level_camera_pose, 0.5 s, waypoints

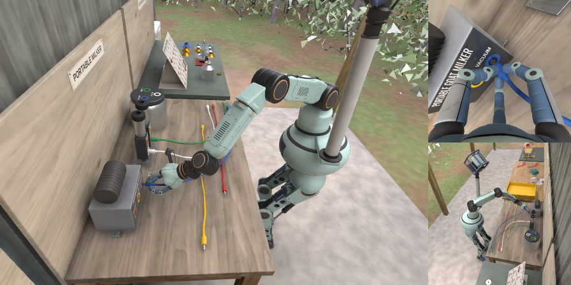R -182 720 621, -79 60 12, 61 77 19, 12, tips 0 -11 145, 14 7 145, -13 7 145. Base. Camera 1607, 5 63 78, 100 -8 0
R454680405421560512561577519012t500500500i500500500m500500500 B500500500

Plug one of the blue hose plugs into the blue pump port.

R453680405421560512561577519000t500503499i477496487m522496487
